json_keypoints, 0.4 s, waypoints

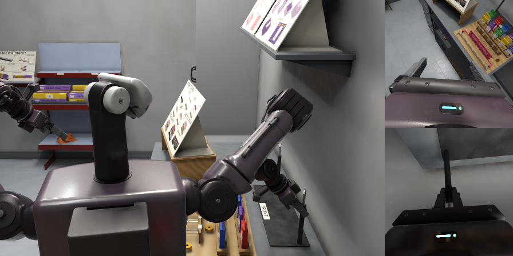R 344 -606 136, -12 -66 -74, 98 -18 0, 16. L 587 218 386, 48 -50 -72, -72 -69 0, 110. Base. Camera -682 -55 827, 93 -15 -33, -17 -99 0
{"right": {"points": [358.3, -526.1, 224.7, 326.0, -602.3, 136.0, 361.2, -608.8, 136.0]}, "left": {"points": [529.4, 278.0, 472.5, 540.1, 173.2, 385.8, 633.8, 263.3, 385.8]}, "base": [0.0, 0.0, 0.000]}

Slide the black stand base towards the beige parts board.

{"right": {"points": [357.9, -497.0, 225.1, 333.8, -574.1, 135.8, 353.4, -577.7, 135.8]}, "left": {"points": [528.9, 282.6, 471.3, 540.2, 177.5, 384.9, 633.8, 267.7, 385.3]}, "base": [-0.1, 0.4, 0.001]}
